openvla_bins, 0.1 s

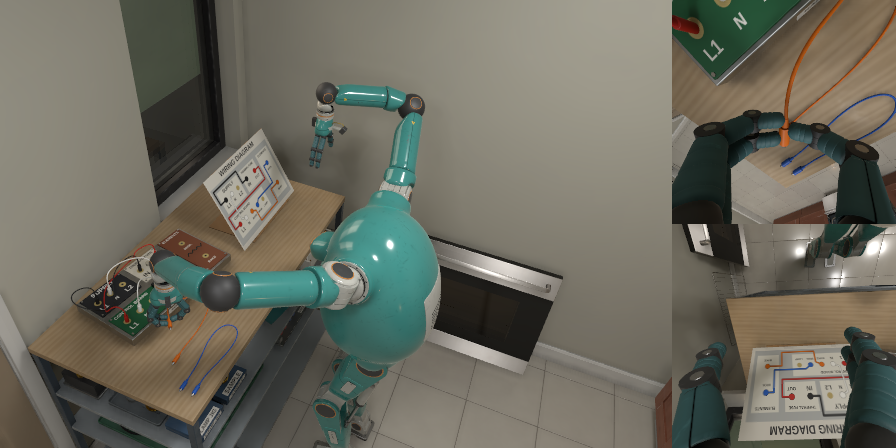R -47 -254 1940, -7 76 64, -38 58 -72, 126, tips 0 -75 146, 12 74 147, -12 74 147. L -496 290 1604, -12 79 60, 93 -12 35, 4, tips 0 12 130, 12 -7 130, -12 -10 131. Base. Camera 1386, 7 -76 -64

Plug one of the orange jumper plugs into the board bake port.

128 128 128 128 128 128 255 128 128 128 128 128 128 128 128 128 131 120 129 137 113 120 0 128 128 128 128 128 128 128 128 128 128 128 128
